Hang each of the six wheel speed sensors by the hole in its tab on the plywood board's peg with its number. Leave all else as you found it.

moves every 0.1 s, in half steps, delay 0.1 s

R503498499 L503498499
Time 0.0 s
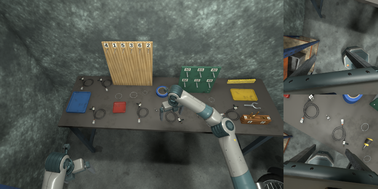C552 R533750392500600500595500531128e599718353 L402733298500600500595500531128e399704221

E493510
E477536
E458567
E444589
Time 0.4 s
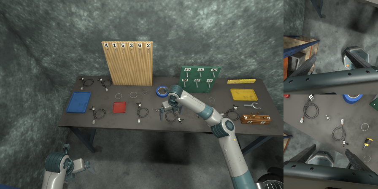C552 R532750392500600500595500531128e599717352 L402733298500600500595500531128e399704222

E442590
E455570
hold
hold
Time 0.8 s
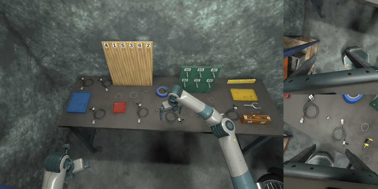C552 R533750392500600500595500531128e599717352 L402733298500600500595500531128e399704222

hold
hold
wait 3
L502496498
R502492498e496496500 L502490498e500494504
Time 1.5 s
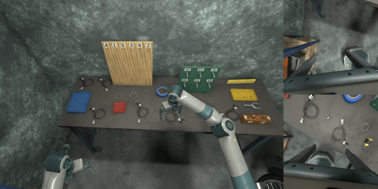C552 R533750392500600500595500531128e599717352 L402733298500600500595500531128e399704222

R502484498e496488500 L502484498e502484504
R502476498e496480500 L504476498e500478504
R502470498e496472500 L504468498e502472504
R502462498e496464500 L504460498e500464506
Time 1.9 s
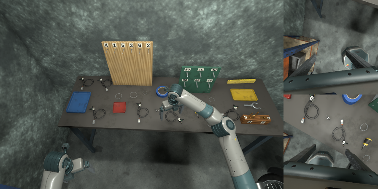C552 R532747392500600500595500531128e599715353 L402730298500600500595500531128e399701221

R504454498e496456500 L502454498e502456504
R504446498e494452500 L502446498e502450506
R504440498e492448497 L502440498e504446506
R502440498e490446497 L504438498e503446508
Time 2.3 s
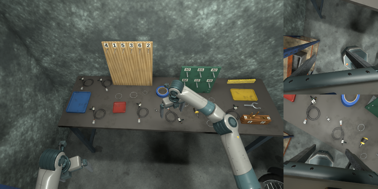C552 R533738392500600500595500531128e599708352 L402722297500600500595500531128e399694222

R502446498e492450499 L502444498e502450506
R502448498e494452500 L502446498e502450506
R502450498e494452500 L502448498e500450506
R502450498e496452500 L504448498e500450506
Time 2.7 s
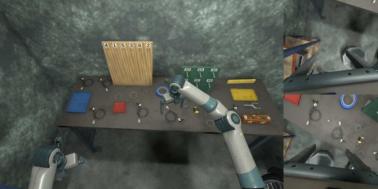C552 R533728392500600500595500531128e599698352 L402712298500600500595500531128e399684222

R502446496e496448500 L504444498e502448506
R502448498e496452500 L502448498e502448504
R502446498e494450500 L502446498e502448506
R504448498e494450500 L502446498e502448506
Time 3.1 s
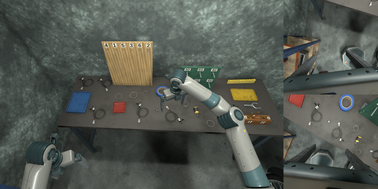C552 R532719392500600500595500531128e599689352 L402703297500600500595500531128e399675222

R504448498e494452500 L502448498e502450506
R504450498e494454500 L504450498e502452506
R502452498e494454500 L504450498e500454506
R502450498e494452500 L504446498e502450506
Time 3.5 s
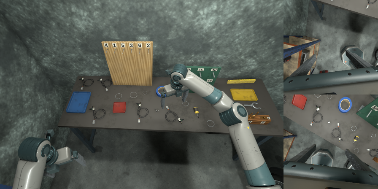C552 R533710392500600500595500531128e599680352 L402694297500600500595500531128e399666222

R502452498e496454500 L502450498e500452504
R502448498e494452500 L502448498e502450506
R504450498e494452500 L502450498e500450506
R504446498e494450500 L504446498e502448506
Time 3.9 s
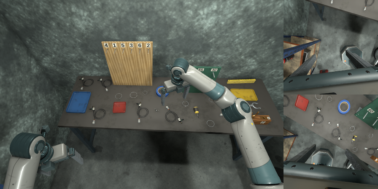C552 R532701392500600500595500531128e599671352 L402685297500600500595500531128e399657222

R504448496e496450500 L504448498e502448506
R502450496e494452500 L504448498e502450506
R502452498e494454500 L504450498e500452506
R502450498e494452500 L502448498e500450506
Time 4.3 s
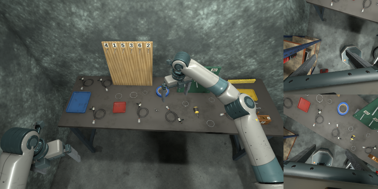C552 R533692392500600500595500531128e599662352 L402676298500600500595500531128e399648222

R504446498e494448500 L502446498e500448506
R504444498e494448500 L502444498e502446506
R504446498e494448500 L504444498e502448506
R502448498e494450500 L504446498e502448506
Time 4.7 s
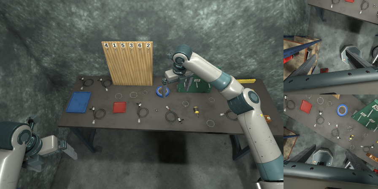C552 R533683392500600500595500531128e599652352 L402666298500600500595500531128e399639222

R502446498e492448499 L504446498e502448506
R502446498e494450500 L504448498e502448506
R504446496e494450500 L504446498e502448506
R504448496e494452500 L504446498e502448506
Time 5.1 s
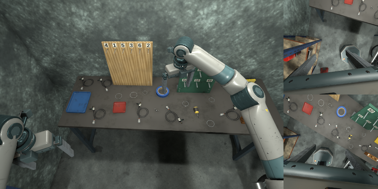C552 R532673392500600500595500531128e599643352 L402657298500600500595500531128e399629222

R504448498e494450500 L502446498e502448506
R504448498e494450500 L502446498e502448506
R502448498e492450499 L502446498e502450506
R502450498e494452500 L504448498e502452506
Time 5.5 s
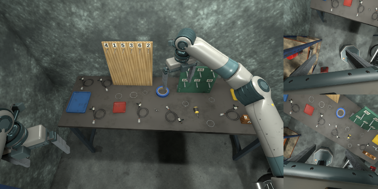C552 R532664392500600500595500531128e599634352 L402648298500600500595500531128e399620222

R502452498e494454500 L504452498e500452506
R504456496e498456502 L504458498e498452504
R504464496e498462502 L504464498e498458502
R504472498e496472500 L504470498e500470504
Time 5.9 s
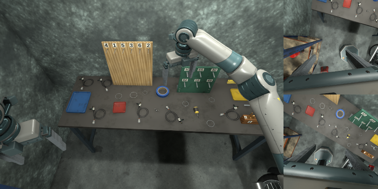C552 R532656392500600500595500531128e599625352 L402639298500600500595500531128e399611222

R504480498e494482500 L504478498e502480506
hold
hold
hold
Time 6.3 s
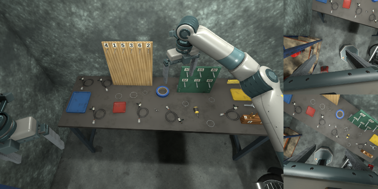C552 R532653392500600500595500531128e600621353 L402637298500600500595500531128e399607221

R521508487500500500460e524502502
R542520475500500500460e558502504
R571538458500500500460e602500502
R592552446500500502460e629490496
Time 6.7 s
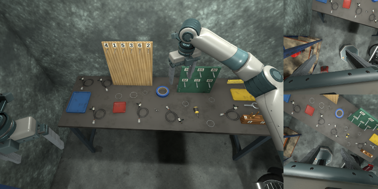C552 R536656389501600500595499531079e605621353 L402637298500600500595500531128e399607221

R608564437500500502460e647478483
R615570431498500502480e650480473
R617572427e642504471
R617572427e634530470
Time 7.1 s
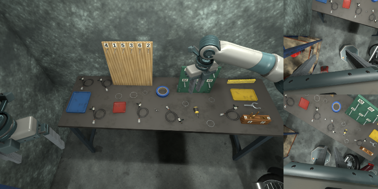C552 R555667379500600502595499531030e631618351 L403636298500600500595500531128e399607221

R617574427e624544468
R619574429
R619574429
R619572429
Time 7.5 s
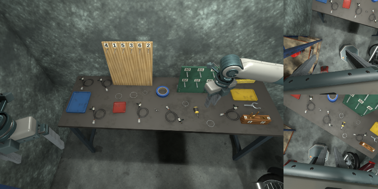C552 R576681367500600501595500531030e655624345 L402636298500600500595500531128e399607221

R619572427
R617572427
R617574427
R615572431
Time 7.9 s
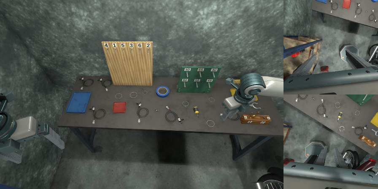C552 R597695354499600501595500531030e677633333 L402636298500600500595500531128e399607221

R606568435
R596560440
R575546453
R554532467
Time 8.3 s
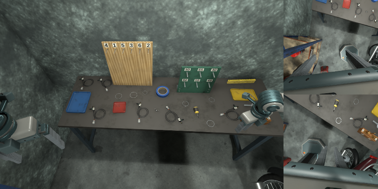C552 R616707343499600500595501531030e695641317 L403636298500600500595500531128e399607222

R529516482
hold
hold
hold
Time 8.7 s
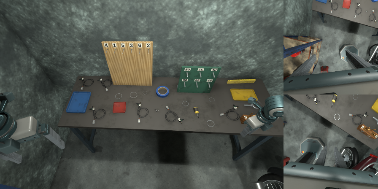C552 R621710340500600500595500531030e701644309 L402636298500600500595500531128e399607222

hold
hold
hold
R500498496
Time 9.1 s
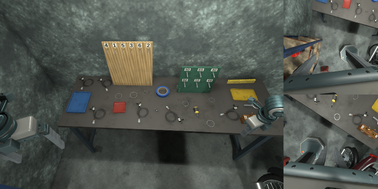C552 R621710340500600500595500531030e701643309 L403636298500600500595500531128e399607222

R500498496
hold
R502498496
hold
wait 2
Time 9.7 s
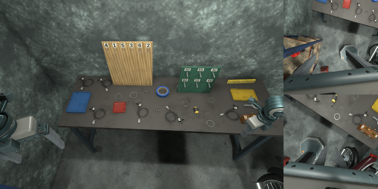C552 R621710340500600500595500531030e701643309 L403636298500600500595500531128e399607222

B502500499
B506500497
B513500493
R500500502 B521499489
B528499485
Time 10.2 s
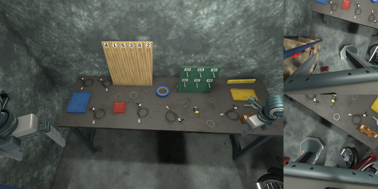C552 R622710341500600500595500530030e701643310 L403636301500600500595500530128e398607226

B535499481
B540499478
B545498476
B549498474
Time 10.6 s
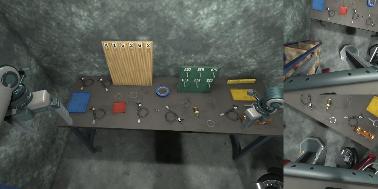C552 R625710352500600500597500525030e702644317 L404636325500600500597500525128e395607249

B553498471
B556498469
B559497468
B560497468
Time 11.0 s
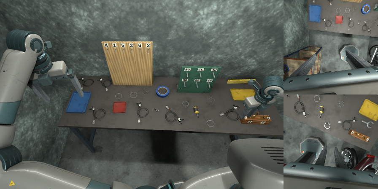C552 R631710370500600500599500516030e706643328 L409636364500600500599500516128e393607295

B560498468
B559498468
B557497469
B554497471
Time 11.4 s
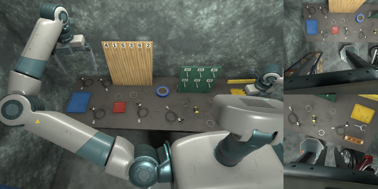C552 R639710386500600500600500507030e708643336 L416636399500600500600500507128e394607326

B551498472
B548499474
B543499477
B537499480
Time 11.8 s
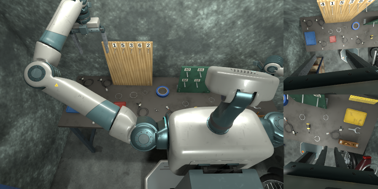C552 R648710402500600500600500498030e713643347 L428636436500600500600500498128e399607368

B531499483
B524499487
B517499490
B510500494
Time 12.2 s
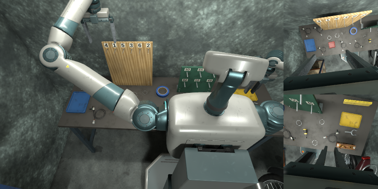C552 R653710409500600500600500493030e715643350 L434636453500600499600500493128e402607383

hold
hold
hold
E512507
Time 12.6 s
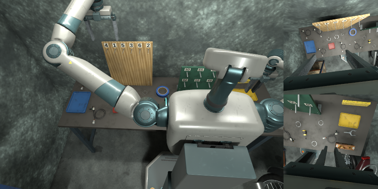C552 R654710410500600500600500492030e716643351 L436636455500600500600500492128e403607387

E539523
E572544
E598559
E605564
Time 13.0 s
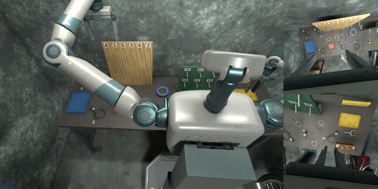C552 R654710410500600500600500492030e716643351 L436636456500600500600500492128e403607387

E592556
E560537
hold
hold
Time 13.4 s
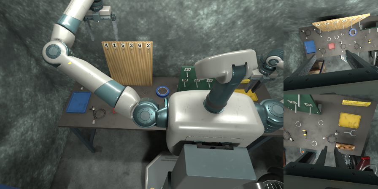C552 R654710410500600500600500492030e716643351 L436636456500600500600500492128e403607387

hold
hold
hold
hold
R503508503504488499500
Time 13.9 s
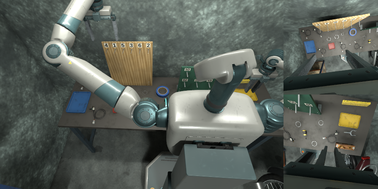C552 R654710410500600500600500492030e716643351 L436636456500600500600500492128e403607387

R506520508510472500500
R511538515518452500500
R514550520524438504500
R514558526529426507500
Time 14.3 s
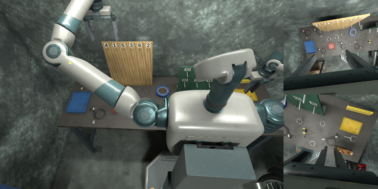C552 R656716413498600509598501518030e717646346 L436636456500600500600500492128e403607387

R514560528531420510500
R512562526532418514500
R511560523529420517500
R511558521526426521500
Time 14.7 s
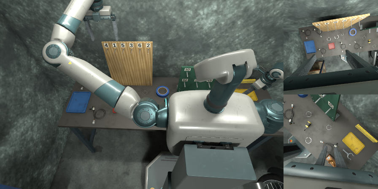C552 R657726417484597520581501559030e718647337 L436636456500600500600500492128e403607387

R510554519521430522500
R508552516518434521500
R505554514515434522500
R503558511513436524500
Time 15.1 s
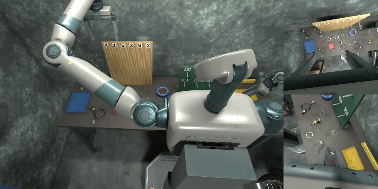C552 R659738421459589518543501590030e718650335 L436636456500600500600500492128e403607387

R506564510510438525500
R504572507508438527500e489532586
R505582505507438529500
R503592503505442528500
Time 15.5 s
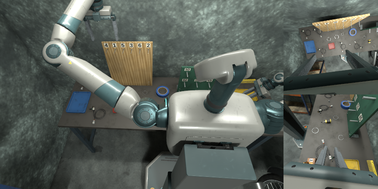C552 R660749423442581505510502599030e717654344 L436636456500600500600500492128e403607387

R500598498502450525500
R499582496500464518500
R497558495499480512500
R499528496
